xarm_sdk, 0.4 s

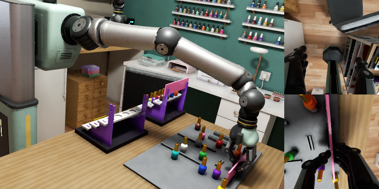R 207 -903 916, 0 -8 -100, -3 -100 8, 0, tips 0 -8 144, 23 8 146, 0 8 146, -23 8 146. L 585 79 1158, 0 0 -100, 0 -100 0, 126, tips 0 76 145, 23 -74 147, 0 -74 147, -23 -74 147. Base. Camera -623 -1036 1397, 77 54 -34, 61 -78 14
right.set_servo_cartesian([207.1, -903.3, 916.4, 175.6, 0.1, -1.6])
right.set_gripper_position(0)
right.move_thumb(0.0, -8.4, 143.9)
right.move_index(23.0, 8.0, 146.1)
right.move_middle(0.0, 8.0, 145.7)
right.move_ring(-23.0, 7.9, 146.1)
left.set_servo_cartesian([585.0, 78.9, 1158.0, -179.9, 0.1, 0.0])
left.set_gripper_position(850)
left.move_thumb(0.0, 75.7, 144.9)
left.move_index(23.0, -74.0, 146.6)
left.move_middle(0.0, -74.0, 146.6)
left.move_ring(-23.0, -74.0, 146.6)
base.move(0.0, 0.0, 0.0)

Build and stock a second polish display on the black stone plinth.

right.set_servo_cartesian([208.7, -898.0, 981.2, 175.4, 0.0, 2.6])
right.move_thumb(0.0, 20.3, 124.2)
right.move_index(23.0, -9.0, 138.1)
right.move_middle(0.0, -7.5, 138.4)
right.move_ring(-23.0, -7.7, 138.8)
left.set_servo_cartesian([584.9, 79.0, 1158.0, -179.9, 0.2, 0.0])
base.move(0.1, -0.1, 0.0)
